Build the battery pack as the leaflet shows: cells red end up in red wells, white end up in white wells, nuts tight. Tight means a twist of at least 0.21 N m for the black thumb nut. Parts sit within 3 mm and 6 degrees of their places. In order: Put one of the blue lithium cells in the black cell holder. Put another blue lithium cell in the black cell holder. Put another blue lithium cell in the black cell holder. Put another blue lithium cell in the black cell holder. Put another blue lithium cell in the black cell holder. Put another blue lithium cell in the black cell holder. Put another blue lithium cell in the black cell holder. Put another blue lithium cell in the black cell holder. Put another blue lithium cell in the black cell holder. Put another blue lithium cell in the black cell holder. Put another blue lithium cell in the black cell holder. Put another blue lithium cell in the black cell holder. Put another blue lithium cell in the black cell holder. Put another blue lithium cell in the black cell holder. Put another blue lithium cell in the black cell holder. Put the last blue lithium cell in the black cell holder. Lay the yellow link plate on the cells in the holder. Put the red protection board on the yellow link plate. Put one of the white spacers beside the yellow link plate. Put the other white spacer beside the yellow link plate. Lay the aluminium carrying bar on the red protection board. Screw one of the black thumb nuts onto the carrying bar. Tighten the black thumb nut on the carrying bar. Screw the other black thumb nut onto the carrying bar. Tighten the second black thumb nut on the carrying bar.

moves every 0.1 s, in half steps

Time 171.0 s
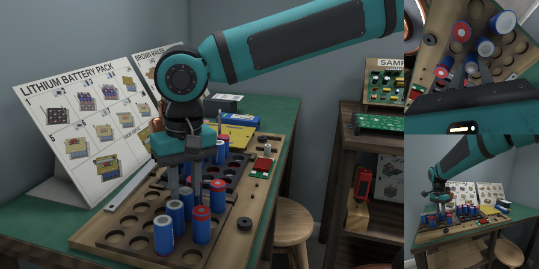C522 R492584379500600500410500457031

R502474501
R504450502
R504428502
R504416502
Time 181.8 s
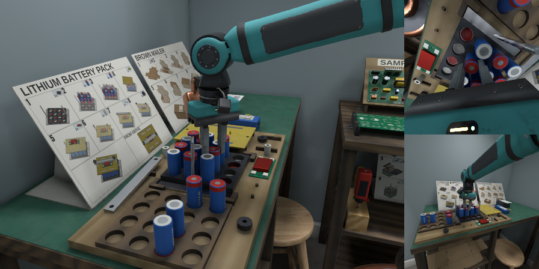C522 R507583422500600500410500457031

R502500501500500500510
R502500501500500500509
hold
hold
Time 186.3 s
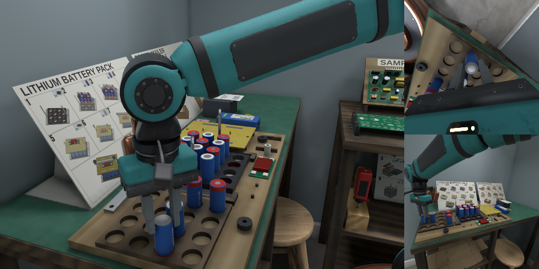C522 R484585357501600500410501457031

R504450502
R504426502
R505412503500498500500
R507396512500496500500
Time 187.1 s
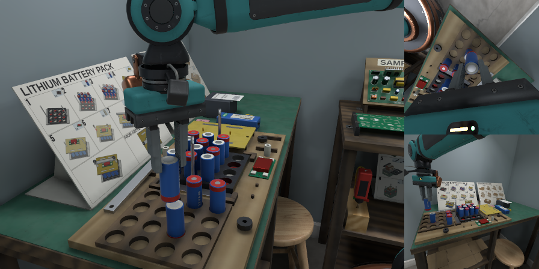C522 R487560363500600500414500449031

R566490629500454500500
R567496630502452501500
R566498630502452501500
R566498630503452500500
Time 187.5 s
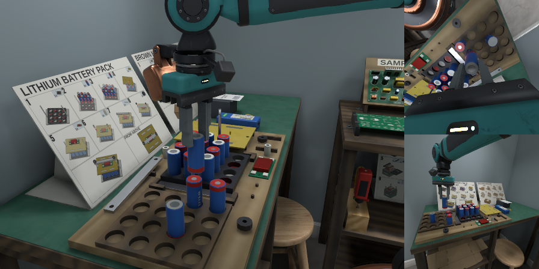C522 R497559384500600499430499428031

R567498631501452499500
R567498631502452499500
R567498631502452499500
R566498631503452501500
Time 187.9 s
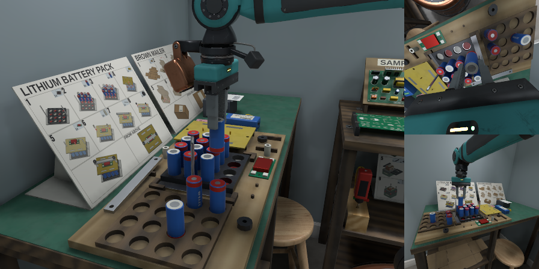C522 R509559409500600499456499410031

R567498630503452501500
R566508627500452500500
R561520619500456500500
R545550592502466500500
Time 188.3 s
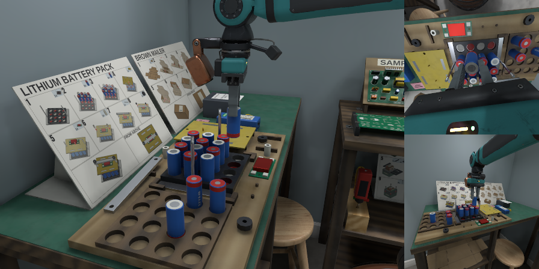C522 R519560428500600499480499402031

R531578562502478500500
R516590530502488500500
R507580511
R504550502
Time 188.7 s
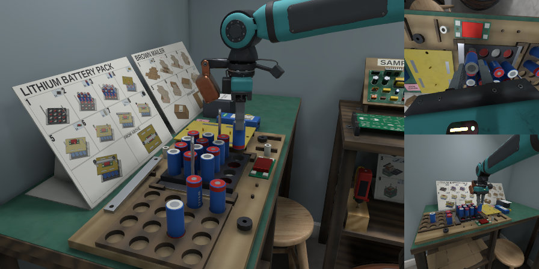C522 R524572438500600500492500400031

hold
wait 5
R500496498
hold
hold
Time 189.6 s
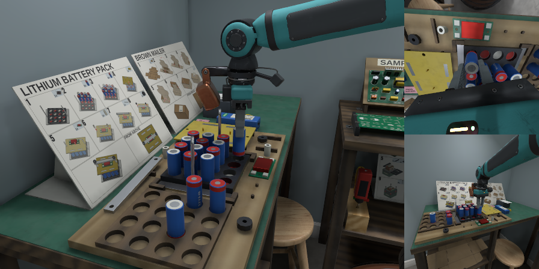C522 R524577438500600500493500400031

hold
R502510498
R502524498
R502534498
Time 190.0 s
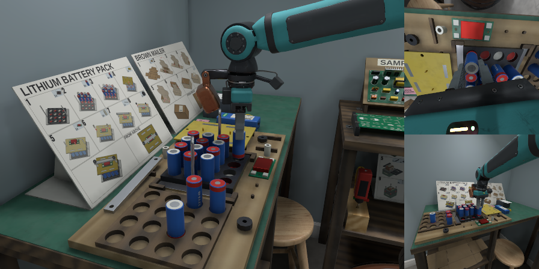C522 R524578438500600500493500400031

R502532500
R502522500
hold
hold
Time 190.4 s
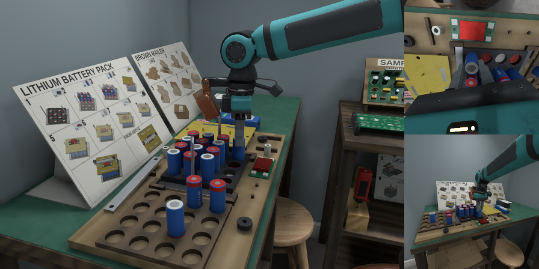C522 R524583438500600500493500400031

hold
R500498500500500500510
R500498500500500500509
hold
R502498498
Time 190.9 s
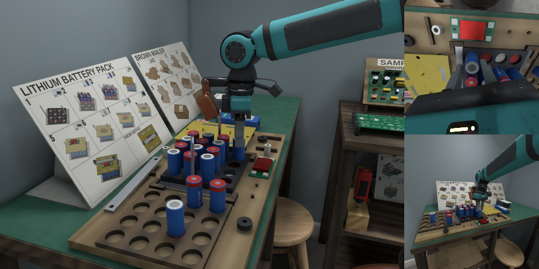C522 R524583438500600500493500400040

R502484496
R500458494
R492444469500504500500
R481454427500510500500
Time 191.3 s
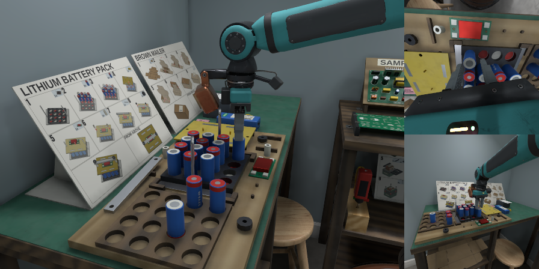C522 R523577436500600500492500400040

R469474390500516500500
R462490369500518500500
R460496364500520500500
R459498360500520500500
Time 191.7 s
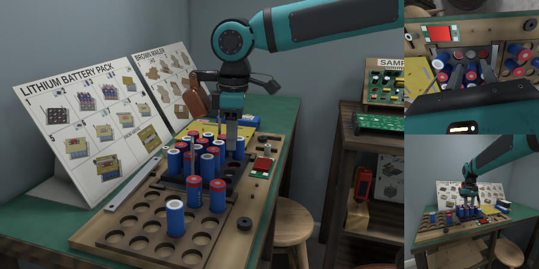C522 R516575414500600501481501402040

R459498361498520500500
R459498361498520500500
R464500375498518500500
R473504398498514501500
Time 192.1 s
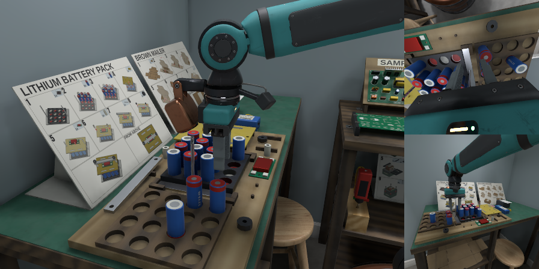C522 R510575394500600501471501404040

R481504430498510501500
R490502463
hold
hold
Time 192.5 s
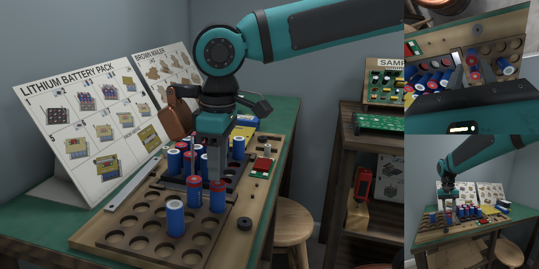C522 R508576385500600500467500406040

R502498499
hold
R502502499
R502516499
R503534501
R503544501
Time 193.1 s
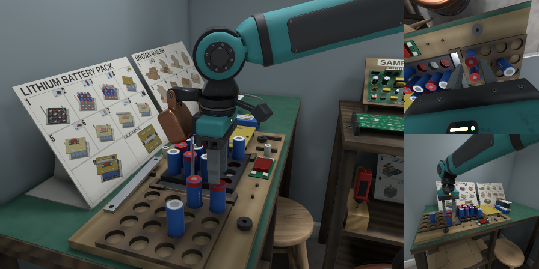C522 R508577385500600500467500405040

R503544501
R502528499
R502514499
hold
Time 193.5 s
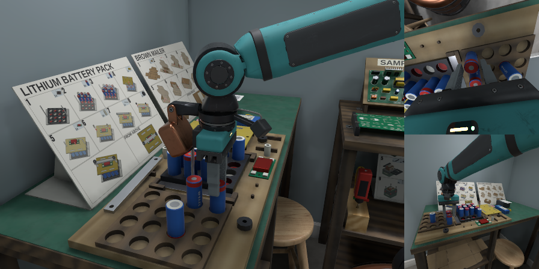C522 R508584385500600500467500405040

R503500501501500502484
R503498501
hold
hold
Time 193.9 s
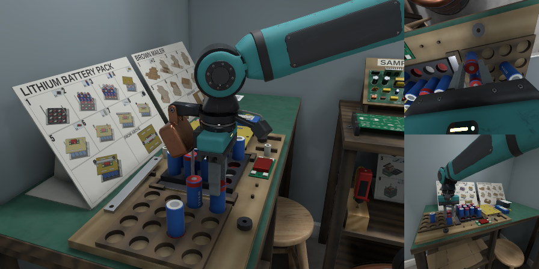C522 R508585385500600500467500405031

R502494499
R502474499500500500493
R503452503500502500504
R509444525500508500500
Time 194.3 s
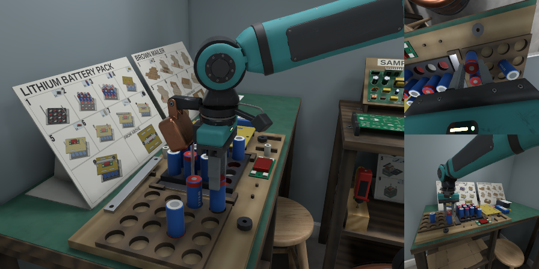C522 R508580386500600500467500406031

R513452550500516500500
R521468586500528500500
R527484608500536500500
R527498606500534500500
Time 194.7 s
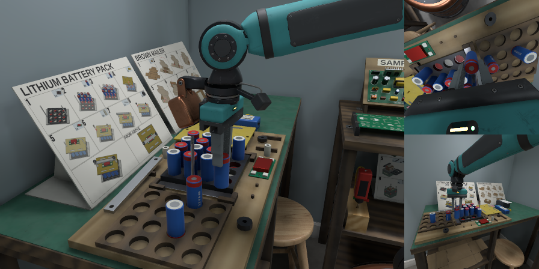C522 R510576397500600499455499411031

R523506585502528499500
R514508552
hold
hold
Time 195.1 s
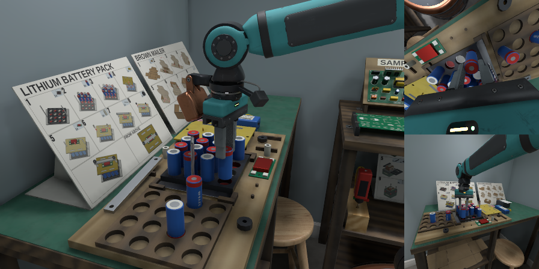C522 R513577409500600500444500417031

hold
hold
R502510499
R502522499
R502532499
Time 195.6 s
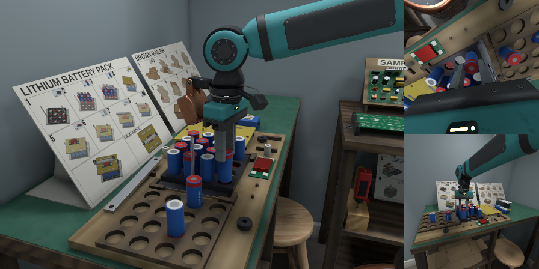C522 R513579408500600500444500417031

R502532499
R502522499
hold
R503500501
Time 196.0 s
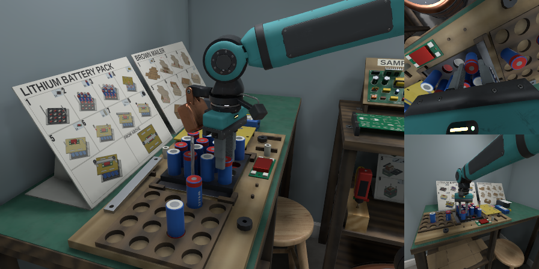C522 R513583408500600500444500417031

hold
hold
hold
R502498499500500500510
R502498499500500500509
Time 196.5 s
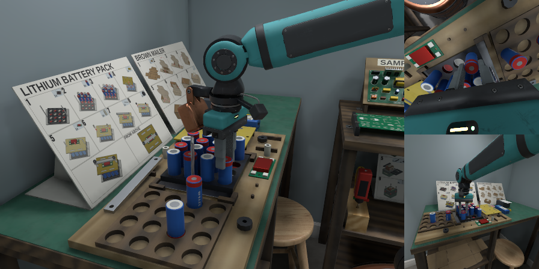C522 R513583408500600500444500417031

hold
hold
R503494501
R502474499
R497454495
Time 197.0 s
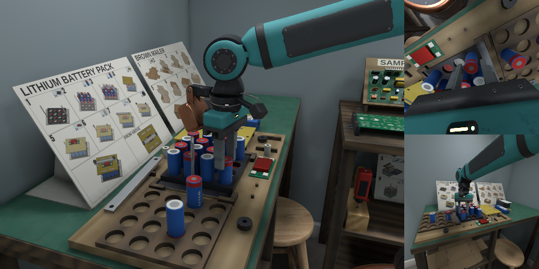C522 R513582408500600500444500417040

R474450469
R449462443
R429478420
R423490415
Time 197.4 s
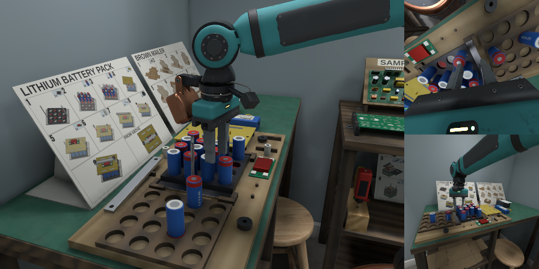C522 R506575401500600500444500417040

R435498426
R452502443
R473502467
hold
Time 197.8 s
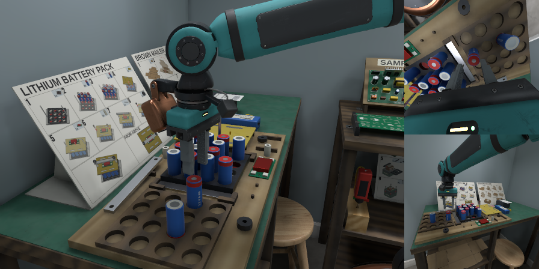C522 R496576390500600501444501417040

hold
hold
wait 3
R504500502
hold
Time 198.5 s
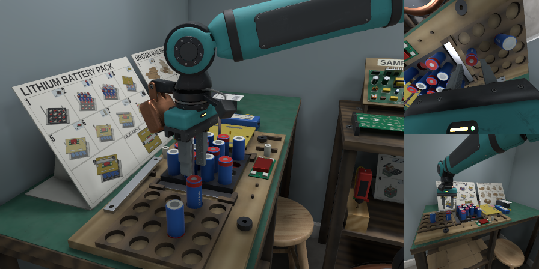C522 R496576390500600500444500417040

hold
hold
R502514499
R502532499
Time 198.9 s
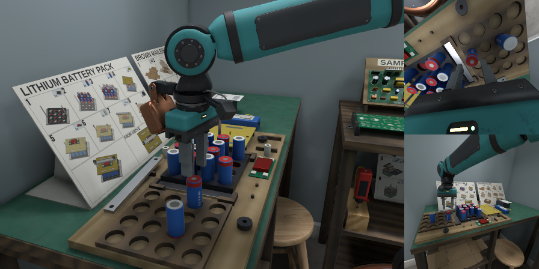C522 R496577390500600500444500417040

R502544499
R501544502
R503530501
hold
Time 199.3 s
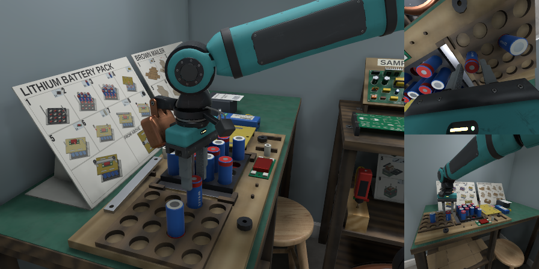C522 R496584390500600500444500417040

hold
R502498499501500502484
hold
hold
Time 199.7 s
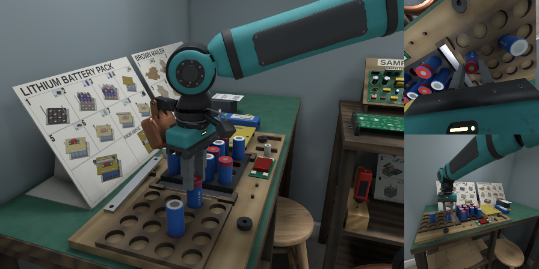C522 R496584390500600501444500417031

hold
R501494502
R501474502
R503450501498500501504
R504430502
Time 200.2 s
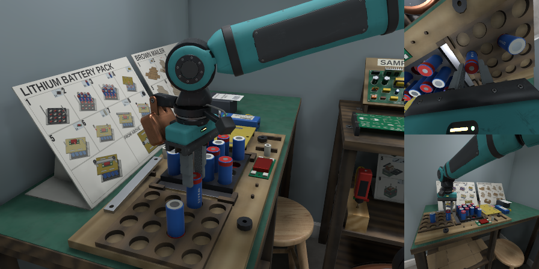C522 R496583390500600501444500417031

R507418507500504500500
R518412527500510500500
R534408550500520500500
R553428578500530500500
